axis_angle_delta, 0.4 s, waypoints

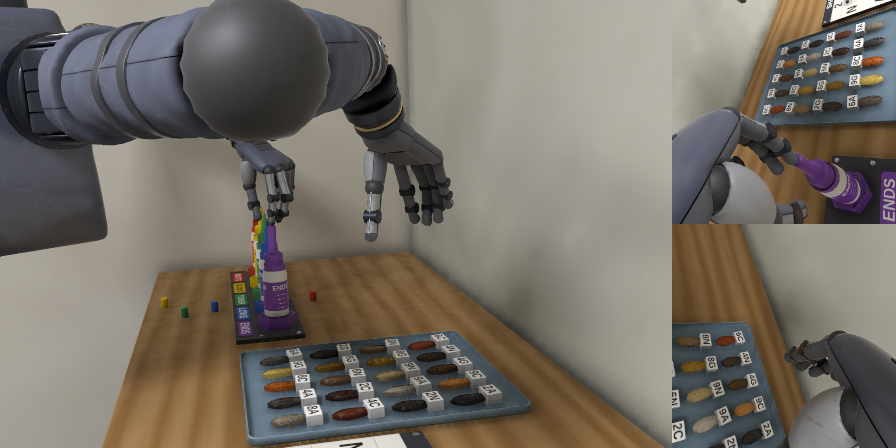R 406 -314 237, 0 0 -100, 96 30 0, 96, tips 15 -12 123, 21 106 124, 4 106 125, -13 107 122, -28 104 102. L 456 72 200, 0 -1 -100, -14 99 -1, 31, tips 14 -24 125, 24 -71 127, 6 -69 125, -10 -41 66, -21 -39 59. Base. Camera -173 -949 395, 60 78 -18, 79 -61 -5

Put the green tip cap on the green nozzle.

right position: 0.1 0.0 0.0
left position: -1.2 2.1 1.0; rotation: 0.30 -0.05 -0.95 2.3; gripper: 3.0; thumb: 0.0 0.0 0.0; index: -0.1 0.1 -0.2; middle: 0.0 0.1 0.0; ring: 0.0 0.0 0.0; little: 0.0 0.0 0.0
base: 0.0 0.0 0.0
